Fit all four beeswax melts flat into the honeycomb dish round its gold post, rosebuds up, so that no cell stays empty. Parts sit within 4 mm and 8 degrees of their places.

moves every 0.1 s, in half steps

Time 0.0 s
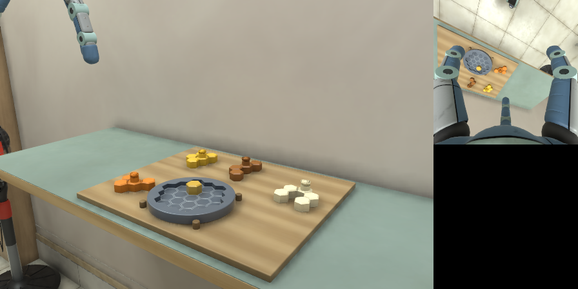C517 R448508375500600501423500564142t500418647i571541647m429541647e436402300

Rt500501500i499500500m501500500
R503504506500506500500t500512500i490494500m510494500
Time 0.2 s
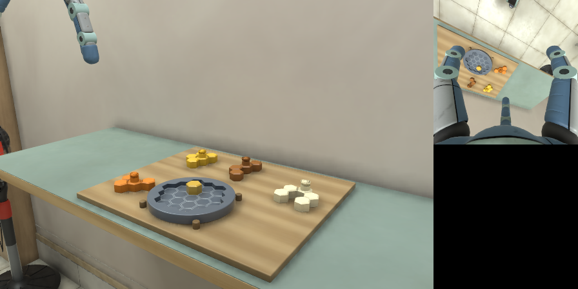C517 R449508375500600501423500564142t500419647i570540647m430540647e436402300

R505512515500514500500
R512526532500526500500t500510499i491495499m509495499
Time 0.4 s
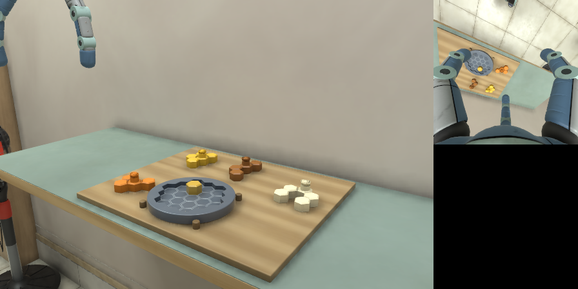C517 R449510377500600501428500569125t500429647i561535647m439535647e436403302

R520540550500540500500t500507499i491495499m509495499
R524554560500548500500t500506500i490495500m510495500
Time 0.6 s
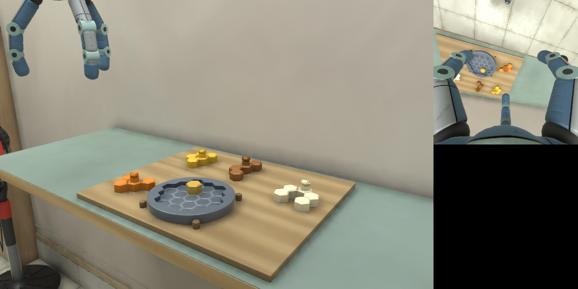C517 R451514381500600500437500577119t500432646i558534647m442534647e438404309

R526566564500554500500t500506500i490494500m510494500
R526576564500554500500t500506500i489494500m511494500
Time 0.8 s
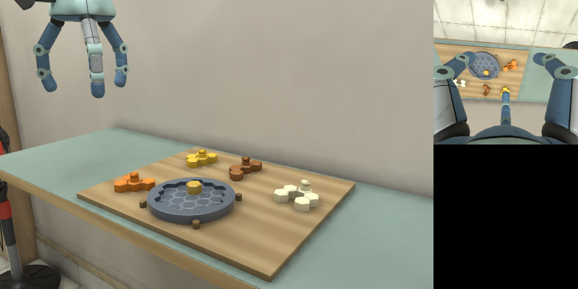C517 R455523390500600500458500591104t500437647i550529647m450529647e440408319

R525580562501552499500t500507500i490494500m510494500
R523584558501550499500t500508500i490494500m510494500
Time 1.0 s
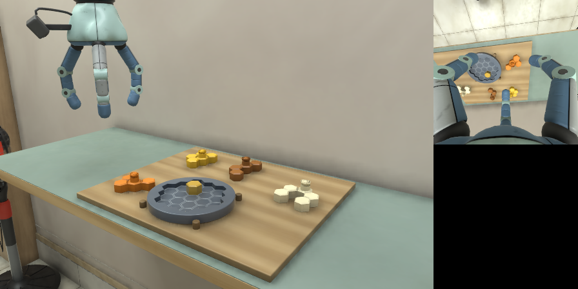C517 R457532396500600499476501597091t500441646i544526647m456526647e443413329

R521592554501548499500t500508500i490494500m510494500
R520594550501542499500t500509500i490494500m510494500
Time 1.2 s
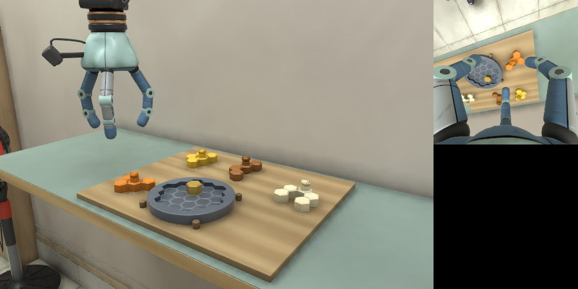C517 R459539401500600499490501599082t500445646i540523647m460523647e445419338

R518590543501536499500t500509500i490494500m510494500
R515582535503530500500t500511500i490494500m510494500
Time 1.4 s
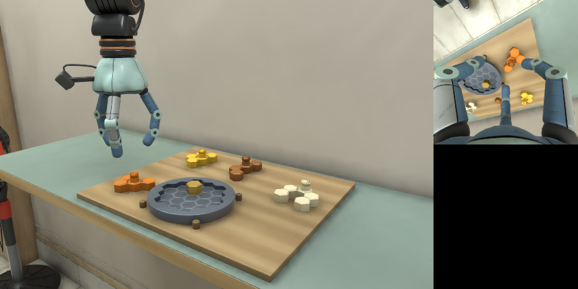C517 R461549406500600499504501600069t500451647i534520647m466520647e447426346

R510566525503522500500t500512500i490494500m510494500
R507546517501514499500t500512500i496497500m504497500
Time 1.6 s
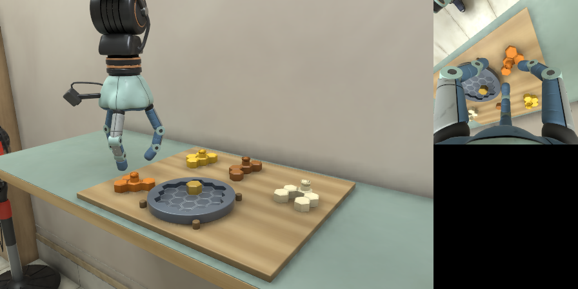C517 R462557409500600500513500599055t500458647i528516647m472516647e449431351

R505528510501508499500t500512500i496498500m504498500
R502514504t500501500
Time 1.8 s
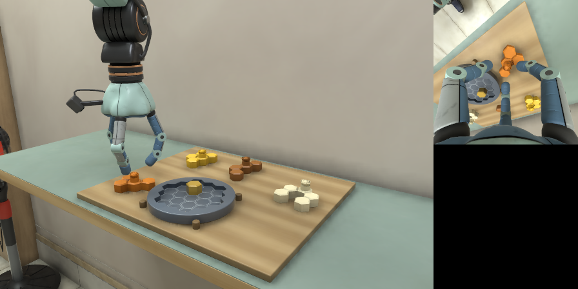C517 R463561410501600500517500599045t500467647i526515647m474515647e449433353

Rt500505498i489494496m511494496
R500500500t500505500i499499500m501499500
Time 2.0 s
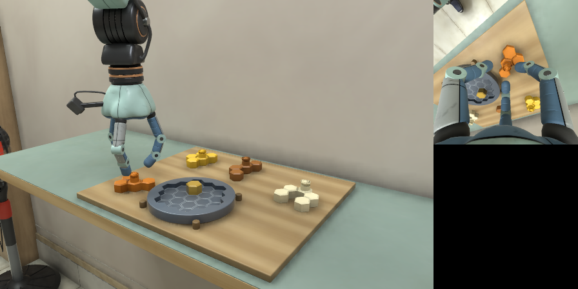C517 R463561410501600500517500599042t500466646i523513646m477513646e450434354

Rt500509498i492495497m508495497
Rt500499501i502501502m498501502
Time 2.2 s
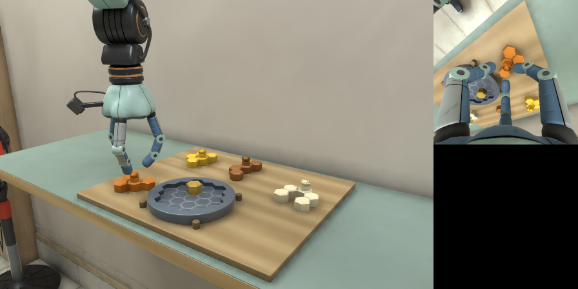C517 R463561410501600500516500599032t500473645i519511645m481511645e450434354

R499502501t500503501i498499501m502499501
R497506500i499500502m501500502
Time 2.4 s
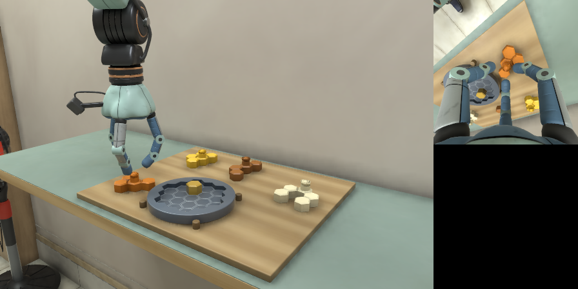C517 R463561410501600500516500599034t500471646i520511646m480511646e450434354

R497510500i497498501m503498501
R499512501500500503500t500505500i496498500m504498500
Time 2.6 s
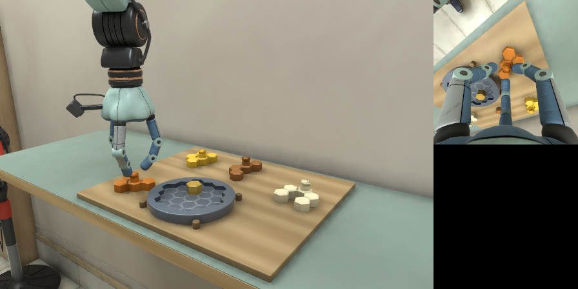C517 R462562410501600500516500599030t500474647i519511647m481511647e450435354

R500516500t500505500i495497500m505497500
R501520499t500505500i495497500m505497500
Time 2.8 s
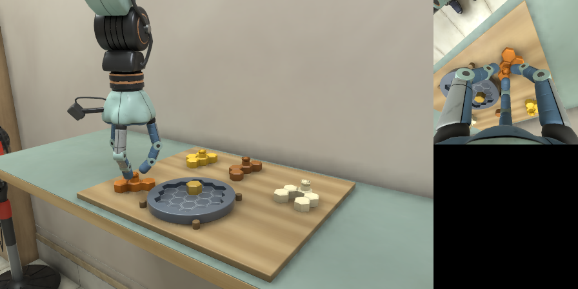C517 R462564410499600500516500599024t500477647i516509647m484509647e450436355

R500520500t500505500i495497500m505497500
R501516501t500505500i495497500m505497500
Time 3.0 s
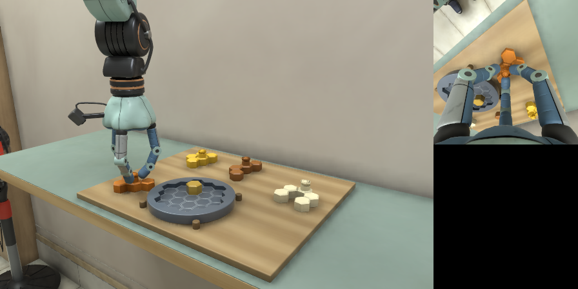C517 R462566410499600500516500599017t500481647i513507647m487507647e450437356

R500508500t500505500i499500500m500500499
Rt500503500
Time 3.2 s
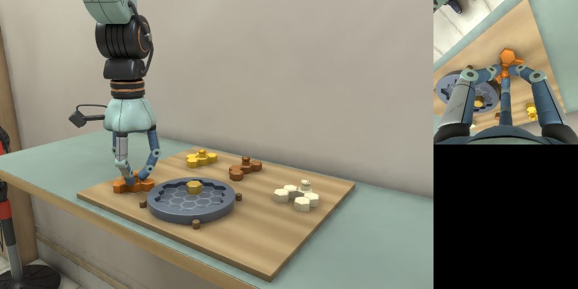C517 R462567410499600500516500599015t500483647i512508647m487507647e451438357

Rt500505498i493495496m508496496
Rt500509495i486491491m515491492
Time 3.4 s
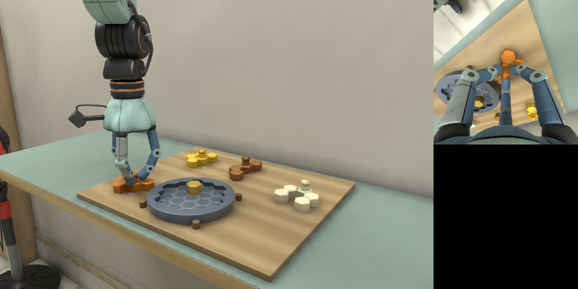C517 R462567410499600500516500599013t500484647i512507647m488507646e450438357

Rt500512493i481488488m518490490
Ri482490489m516491491
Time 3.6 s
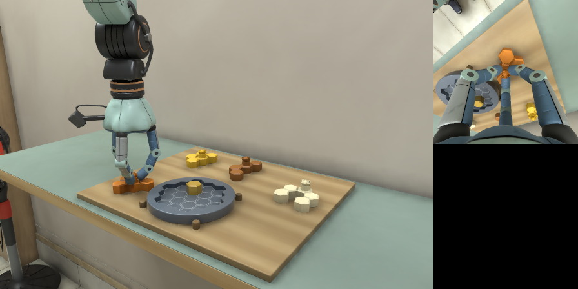C517 R462567410499600500516500599011t500484646i512506646m490506646e450438357

hold
Ri483491490
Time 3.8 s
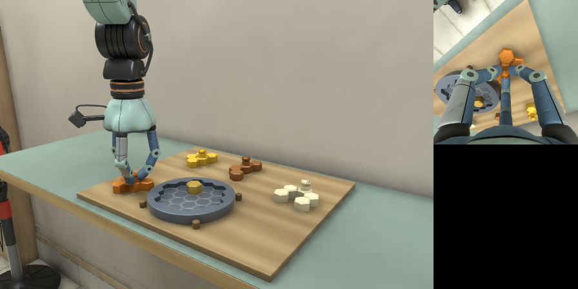C517 R462567410499600500516500599011t500484646i511506646m490506646e450438357

R500496500
R500488500
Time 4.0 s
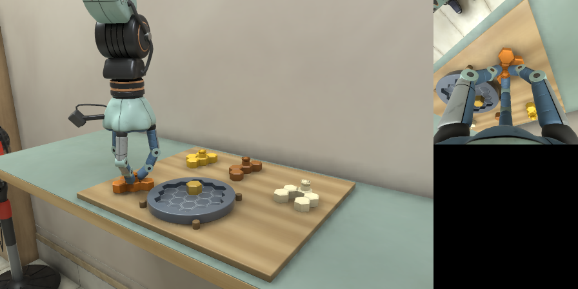C517 R462567410499600500516500599011t500484646i511506646m490506646e450437356

R500474500
R500458500
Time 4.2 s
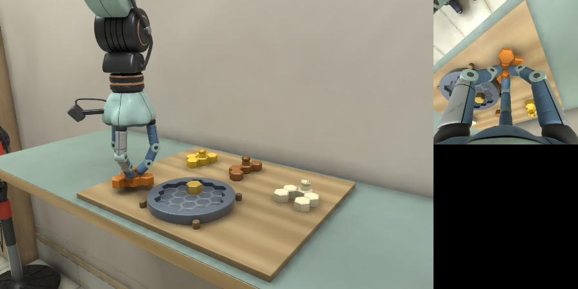C517 R462563410500600500516500599011t500484646i511506646m490506646e450436355

R504454498500494500500
R508464494500482500500
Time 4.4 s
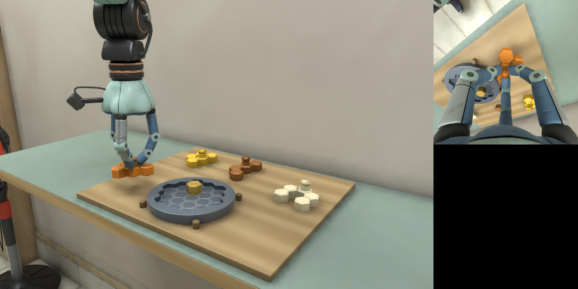C517 R463559410500600500515500599011t500484646i511506646m490506646e450433353

R516478488500462500500
R525490482500440500500
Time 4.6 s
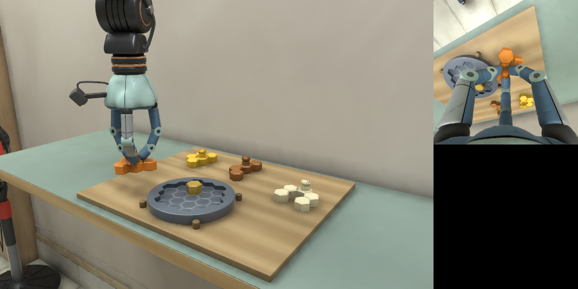C517 R464557409500600501501499600011t500484646i511506646m490506646e450431351

R530498476500424500500
R535500473500412500500
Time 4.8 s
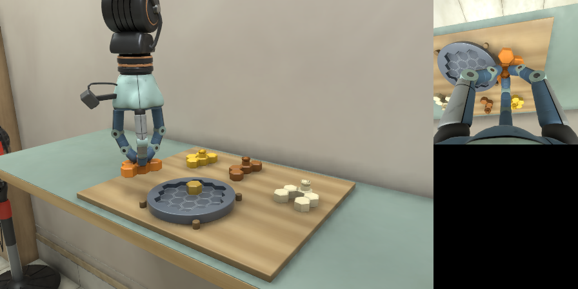C517 R469556406500600500466500594011t500484646i511506646m490506646e452430349

R538500473500410500500
R540500471500408500500
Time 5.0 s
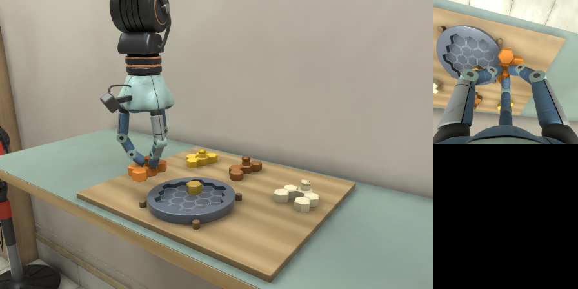C517 R473556403500600500436500577011t500484646i511506646m490506646e454429348

R538500470500404500500
R538500470500406500500
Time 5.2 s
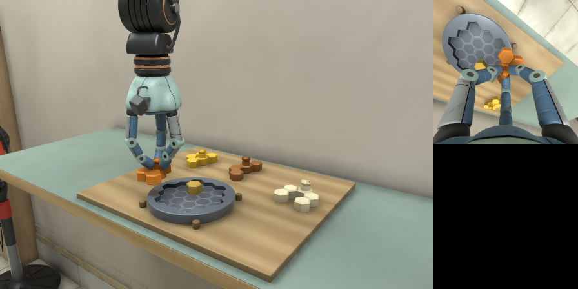C517 R477556399500600500413500549011t500484646i511506646m490506646e456429346

R540500471500404500500
R538500473500406500500
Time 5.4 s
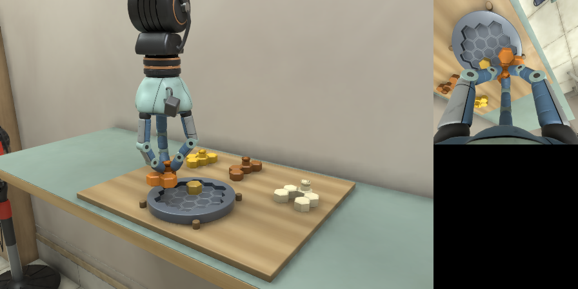C517 R481556396500600500401500517011t500484646i511506646m490506646e458428345

R537500471500410500500
R535500473500414500500
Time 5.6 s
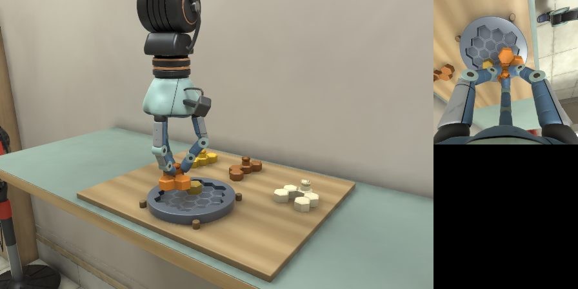C517 R484556394500600500400500491011t500484646i511506646m490506646e460428343

R529498477500426500500
R525500482500440500500
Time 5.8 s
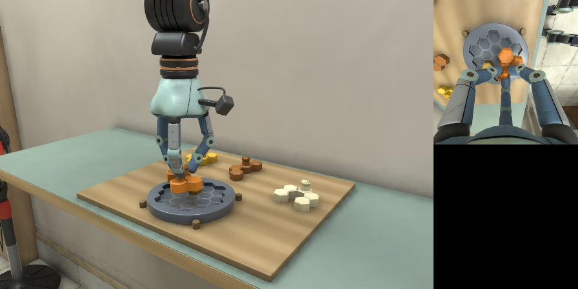C517 R488556391500600500409500458011t500484646i511506646m490506646e461428342

R516500488500458500500
R510502492500476500500
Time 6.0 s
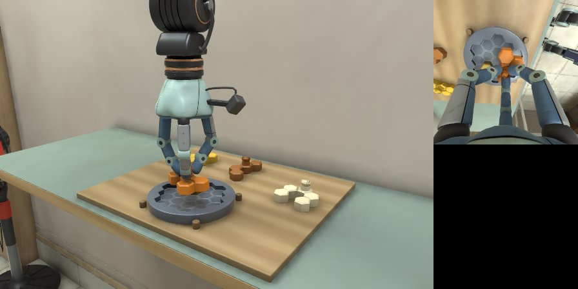C517 R490556389500600500415499447011t500484646i511506646m490506646e462427341

R504506496500488500500
R501514499
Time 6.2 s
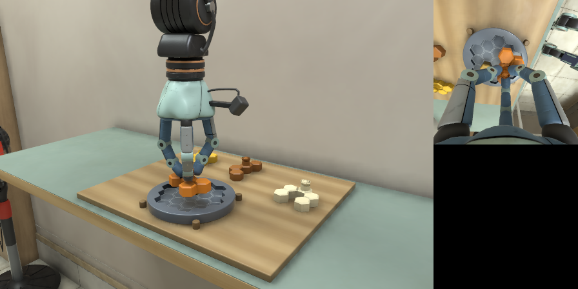C517 R490557389500600500417499444011t500484646i511506646m490506646e463428341

R500512500
hold
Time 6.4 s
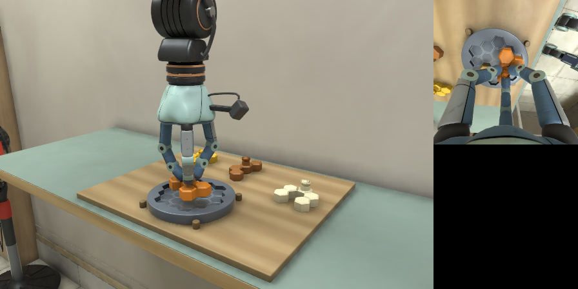C517 R490559389500600499417499444011t500484646i511506646m490506646e463429342

R500500500
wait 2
R499502499500506500500
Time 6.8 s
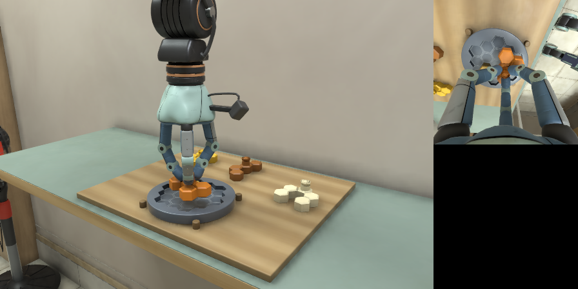C517 R490559389500600499417499444011t500484646i511506646m490506646e463429342

R497506497500514500500
R496508499500514500500
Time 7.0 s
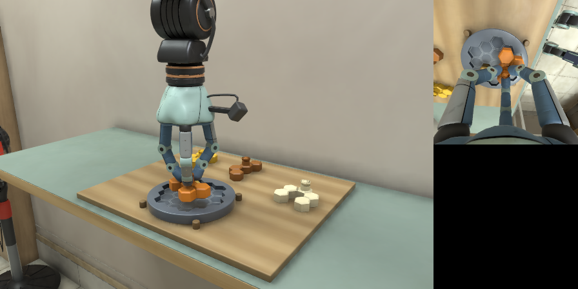C517 R490559389500600500415499448011t500484646i511506646m490506646e463429342

R497508500
R499508499
